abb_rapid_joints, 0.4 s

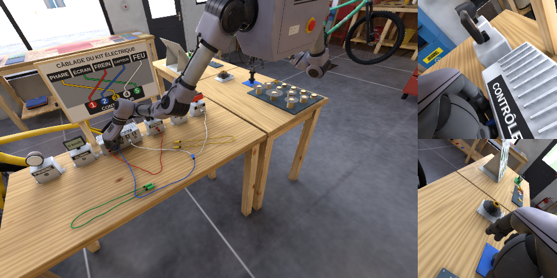R joints -12 26 133 18 -82 18, 401 -330 214, 0 2 -100, 100 0 0, 96, tips 15 -12 123, 26 105 124, 5 106 125, -16 106 122, -40 102 103. L joints 10 33 59 -5 -71 90, 399 665 48, 1 0 -100, 9 -100 0, 6, tips 15 -38 124, 21 -59 125, 5 -58 125, -12 -43 56, -28 -40 51. Torso joints 619. Base. Camera -513 667 672, 66 -41 -63, -58 -81 -7
T_ROB_R: MoveAbsJ [-12.0,25.9,133.5,17.8,-81.8,18.5], vmax, fine, tool0;
T_ROB_R: g_MoveTo 96.0;
T_ROB_R: Set_thumb [15.0,-12.1,123.1];
T_ROB_R: Set_index [25.9,105.4,124.4];
T_ROB_R: Set_middle [5.0,106.3,125.3];
T_ROB_R: Set_ring [-16.1,106.2,121.7];
T_ROB_R: Set_little [-39.7,102.0,103.2];
T_ROB_L: MoveAbsJ [10.4,32.9,59.2,-4.8,-70.5,90.5], vmax, fine, tool0;
T_ROB_L: g_MoveTo 5.7;
T_ROB_L: Set_thumb [14.6,-37.7,123.5];
T_ROB_L: Set_index [21.5,-58.8,125.4];
T_ROB_L: Set_middle [5.0,-58.0,125.4];
T_ROB_L: Set_ring [-11.7,-42.6,55.9];
T_ROB_L: Set_little [-27.7,-40.0,51.2];
Set_torso [618.5];
Set_base [0.0,0.0,0.0];

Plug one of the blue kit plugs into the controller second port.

T_ROB_L: MoveAbsJ [10.2,33.0,59.3,-4.7,-70.5,90.4], vmax, fine, tool0;
T_ROB_L: g_MoveTo 8.0;
T_ROB_L: Set_thumb [14.6,-36.6,123.5];
T_ROB_L: Set_index [21.5,-59.8,125.2];
T_ROB_L: Set_middle [5.0,-59.0,125.1];
T_ROB_L: Set_ring [-11.6,-42.5,56.2];
T_ROB_L: Set_little [-27.3,-39.4,51.8];
Set_base [-0.3,0.0,0.1];
